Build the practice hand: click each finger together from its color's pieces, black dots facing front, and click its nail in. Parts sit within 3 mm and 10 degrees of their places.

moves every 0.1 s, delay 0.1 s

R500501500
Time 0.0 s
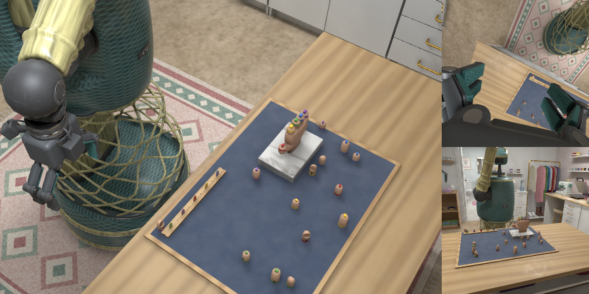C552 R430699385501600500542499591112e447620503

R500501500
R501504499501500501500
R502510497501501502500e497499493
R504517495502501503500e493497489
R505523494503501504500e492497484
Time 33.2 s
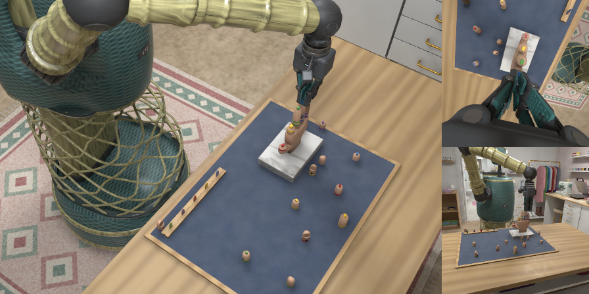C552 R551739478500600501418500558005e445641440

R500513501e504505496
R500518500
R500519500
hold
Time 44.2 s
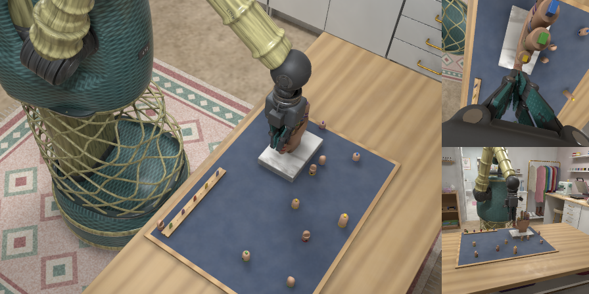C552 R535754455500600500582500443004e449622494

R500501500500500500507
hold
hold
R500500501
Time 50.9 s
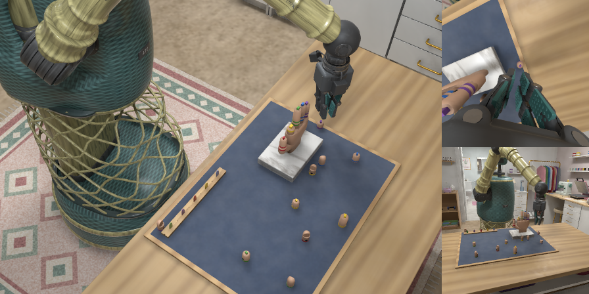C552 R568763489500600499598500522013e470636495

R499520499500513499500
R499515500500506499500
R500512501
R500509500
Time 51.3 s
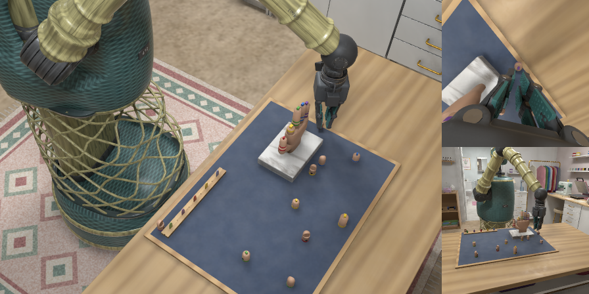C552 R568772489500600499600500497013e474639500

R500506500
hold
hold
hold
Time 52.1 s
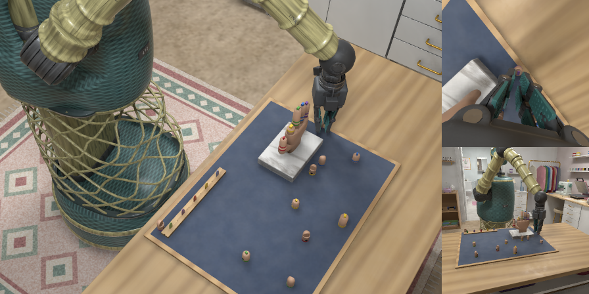C552 R568777490500600499600500500013e477641500

hold
hold
R500501500500500500487
hold
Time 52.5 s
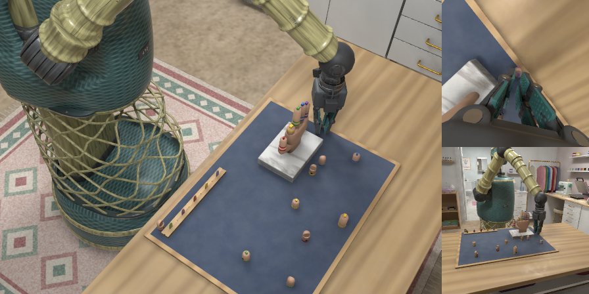C552 R568778490500600499600500500013e477642500

hold
hold
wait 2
R500498500
R500495500
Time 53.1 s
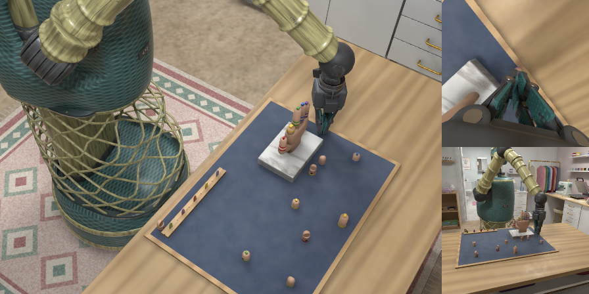C552 R568778490500600499600500500004e477642500

R500489501
R500484501500499500500
R499478500500493500500
R499474499500486500500
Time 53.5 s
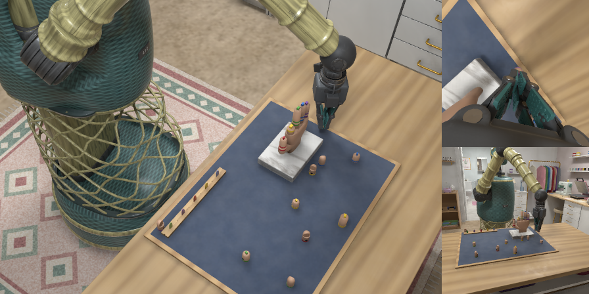C552 R568772490500600499600500502004e475640500

R499470499500476501500
R499468500500467501500e481489471
R499466500500458501500e479491463
R498466499500452501500e480494459
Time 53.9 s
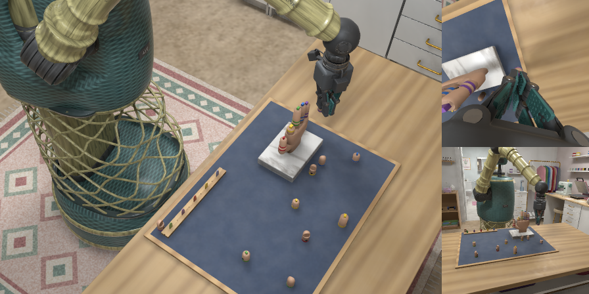C552 R567759490501600499591500542004e468635492

R498467499500451501500
R497468499501450501500
R494469498501450501500
R493470496500450500500e482505457
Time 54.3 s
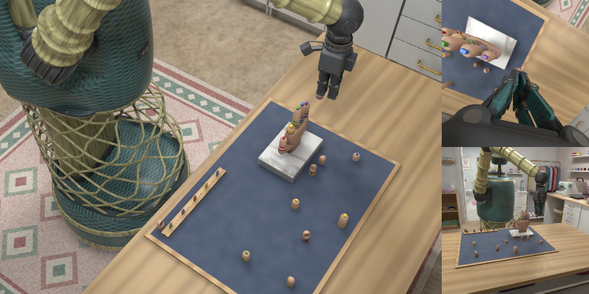C552 R566743489501600500537500593004e460633475

R492473496500450500500
R490478496500450501500
R487484495500451501500
R485490494500453501500e487514462
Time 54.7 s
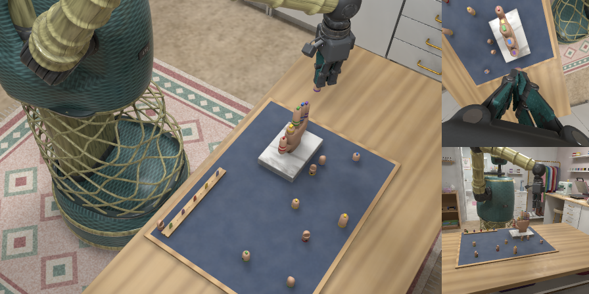C552 R562732487501600500463500593004e452635457

R485497494500461501500
R488502494500471501500
R491504496500482501500
R494506498500491500500
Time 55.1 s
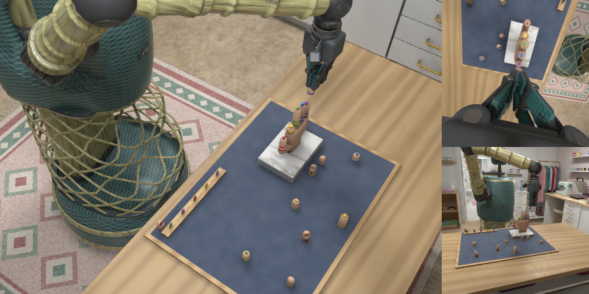C552 R556730484501600501421500562004e448640443

R497510499500496500500
R499512500
R500511501
R500509501
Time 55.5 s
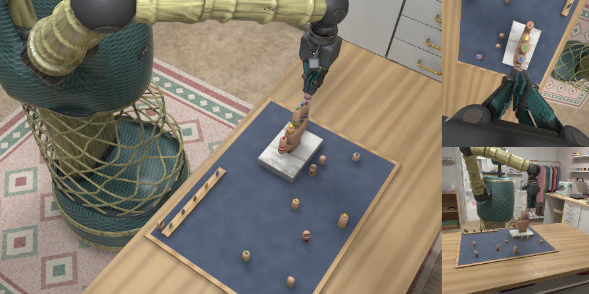C552 R555734483500600501418500557004e447642441

R500506500
R500503500
hold
R500501500
hold
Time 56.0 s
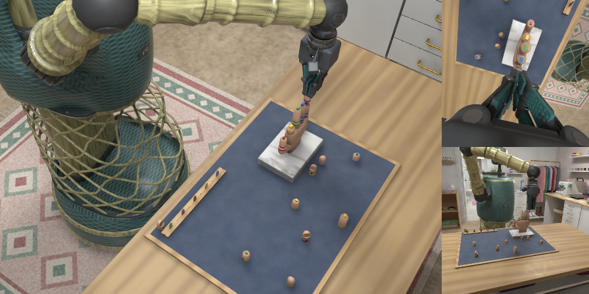C552 R555736483500600501418500557004e448643441

hold
R500502500
R499503499
R499505499
R500506499
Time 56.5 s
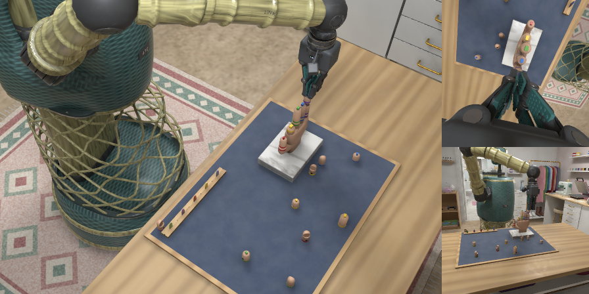C552 R555737483501600501418500557004e448643441

R500509500
R500511501e503505495
R500514501e504506495
R500519500501500500500e504506496
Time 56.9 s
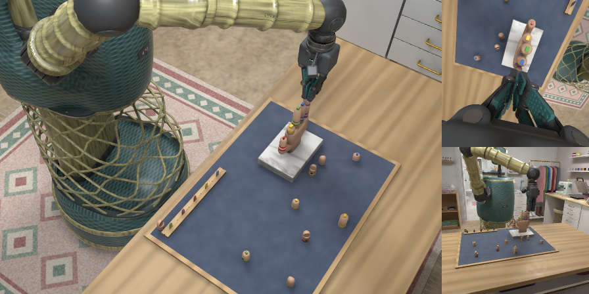C552 R555739483501600500418501557004e449643440

R500520501
hold
hold
R500509500
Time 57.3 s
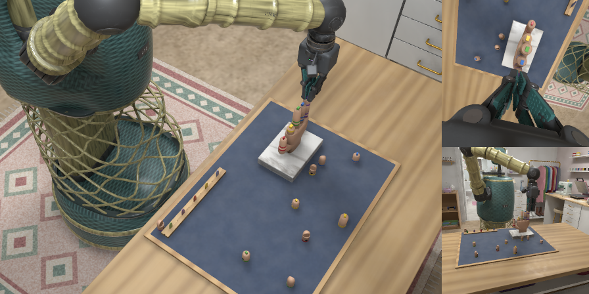C552 R554739483501600499418501557004e449643441

R500501500
R500499500
R500499501
hold
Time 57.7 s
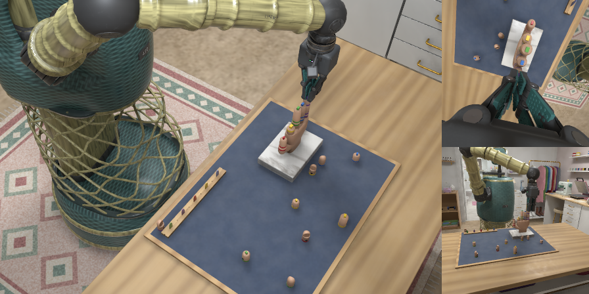C552 R554739482500600501418500557004e448644440

hold
R500501500
hold
hold
hold
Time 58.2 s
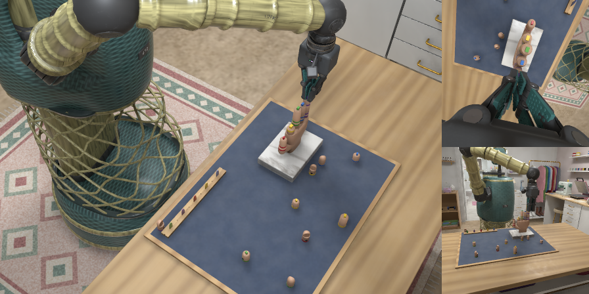C552 R554739482501600501418500557004e448644440

R500501501500500500510
R500501501500500500507
hold
R500502500
R500498499
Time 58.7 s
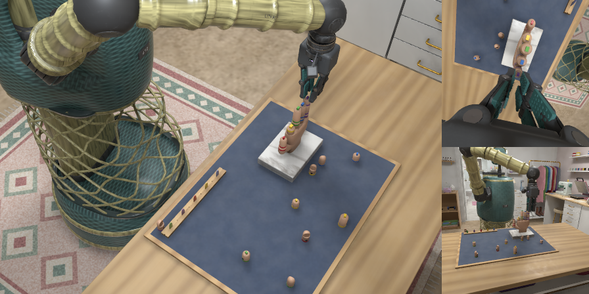C552 R555739483501600501418500557013e448644440

R500489498
R500483490500502500500
R500484474500506500500
R500494457500511500500e487504486
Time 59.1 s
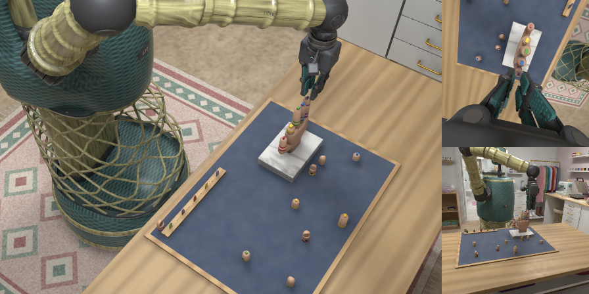C552 R555735481500600501419500558013e447643440

R501509443500516500500e488509481
R501521438500520500500e492511481
R501527438500522500500e494510483
R500530440499523499500e497511485
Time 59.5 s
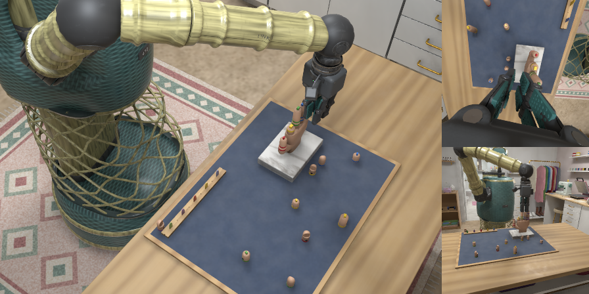C552 R555737458500600502434499575013e442646432

R500532441499524499500e499512486
R500534442499524500506e503514487
R501536442499524500500
R501536446499521500500
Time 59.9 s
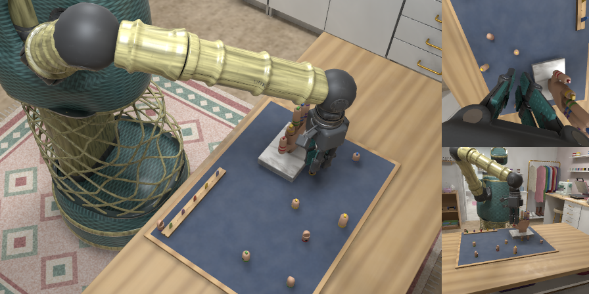C552 R555750432501600501464499593014e442652425

R500534452500517499500
R500531460499512499500
R500526472499507500500e506516491
R501521484499504500500e505513492
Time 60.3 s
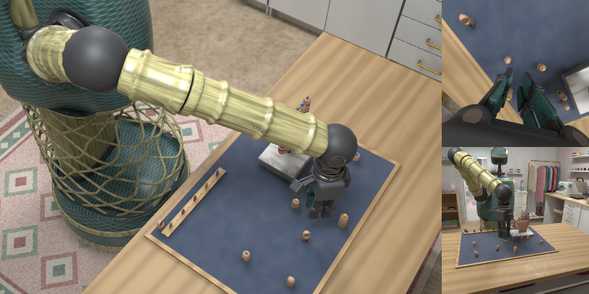C552 R555763412501600501488499599019e445659420

R501515493e503507496
R500510499
R500507502
hold
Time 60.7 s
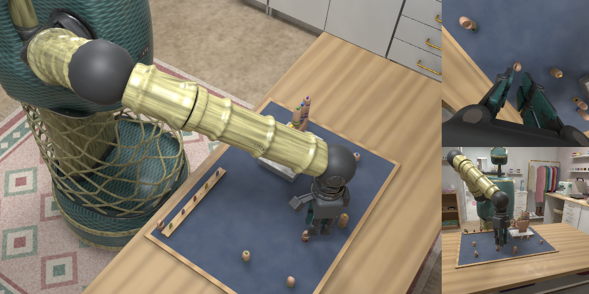C552 R555772405501600500494500600019e446663418

hold
hold
R500501500
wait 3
R497508500
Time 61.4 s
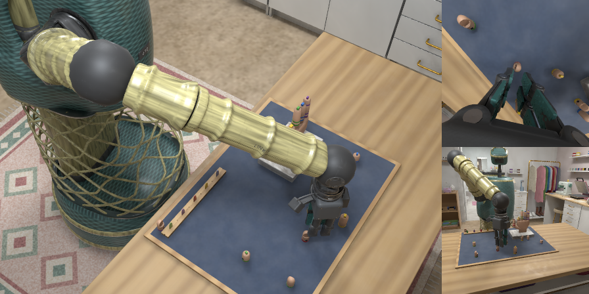C552 R555773406501600500493500600019e447664418

R495515499
R497515499
R500510500
R500505501
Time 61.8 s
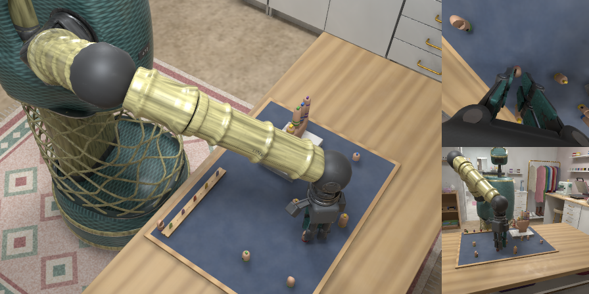C552 R554777405501600500494500600019e447665417

hold
R500501501500500500481
R500501501
hold
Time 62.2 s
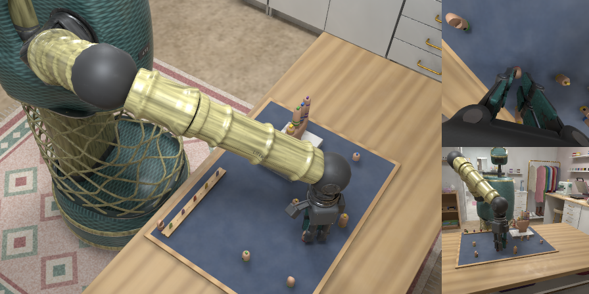C552 R554778405501600500494500600017e447665417

hold
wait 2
R500497500
R500492501
R499484504500501500500
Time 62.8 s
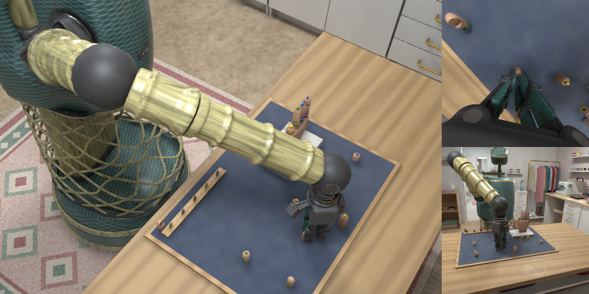C552 R554778405501600500493500600010e447665417

R497477509500503500500
R493472517500510500500e489479511
R490471525500519500500e489473517
R489472530500530500500e492467526
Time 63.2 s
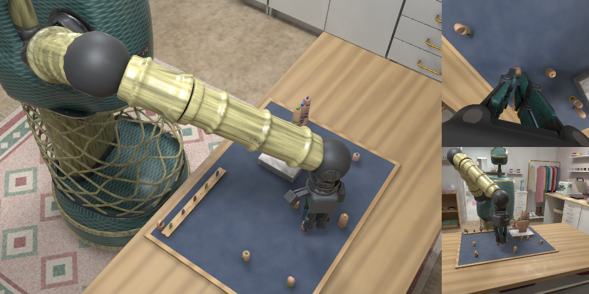C552 R553769409502600500501500600010e444659420

R489474533500539500500e495463535
R488476534500545500500e497462542
R487476534501549500500e498461548
R487477534501550500500e498463552
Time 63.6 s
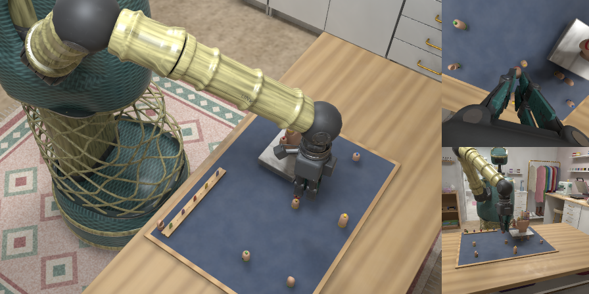C552 R548757423502600499553500585010e441643435

R487478535500550500500e499466555
R487480535500551501500e500469559
R487481534500550500500e500472561
R489485530500549500500e501478560
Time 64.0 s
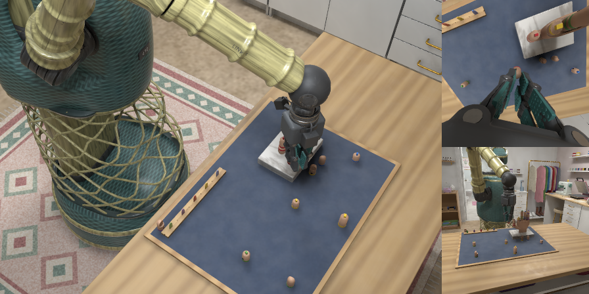C552 R542747438501600499597500525010e440628459

R490487527500547500500e503483557
R492491523500539500500
R493494519500529500500
R494499514501518500500
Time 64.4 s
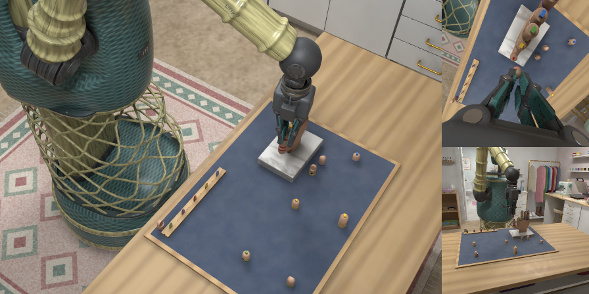C552 R538741449500600498593499464010e440620484

R496504509501509500500
R498509505
R500511502500501500500
R501511501
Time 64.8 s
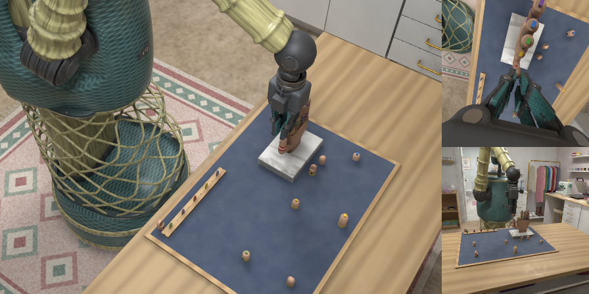C552 R536742454500600499582500443010e441619490

R500509500
R499506500
R500504500
hold
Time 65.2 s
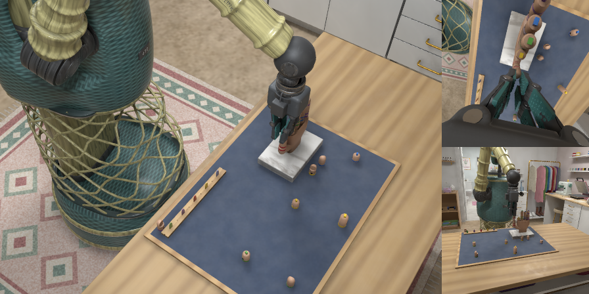C552 R536745455500600499582500442010e443620490

hold
hold
hold
R499502501
R499503501
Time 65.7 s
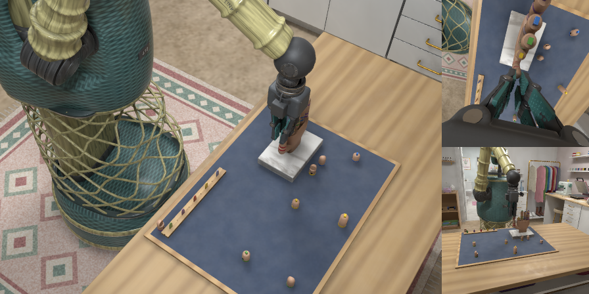C552 R536745455500600499582500442010e443620490

R500504501
R500506500
R500509500
R500511500
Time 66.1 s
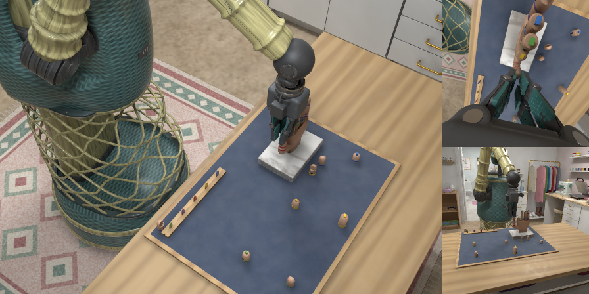C552 R536747455500600499582500442010e444620490

R500513501
R500517501
R500519501
hold
